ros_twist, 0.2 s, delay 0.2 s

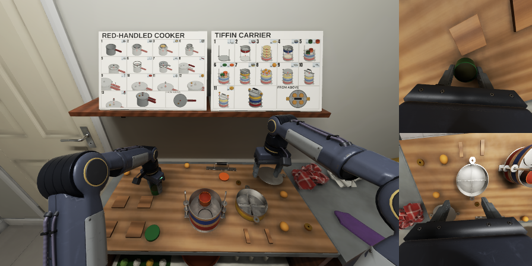R 476 -267 212, 1 0 -100, 0 100 0, 74. L 544 224 36, 0 0 -100, 50 87 0, 51. Base. Head 0 31. Camera 64 0 652, 86 0 -51, 0 -100 0

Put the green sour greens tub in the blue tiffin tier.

right_twist: {linear: {x: 0.000, y: 0.000, z: 0.000}, angular: {x: 0.00, y: 0.00, z: 0.00}}
right_gripper: {position: 0.074}
left_twist: {linear: {x: 0.000, y: 0.000, z: 0.010}, angular: {x: 0.00, y: 0.00, z: 0.00}}
left_gripper: {position: 0.050}
cmd_vel: {linear: {x: 0.000, y: 0.000}, angular: {z: 0.00}}
head: {pan: 0.00, tilt: 0.00}
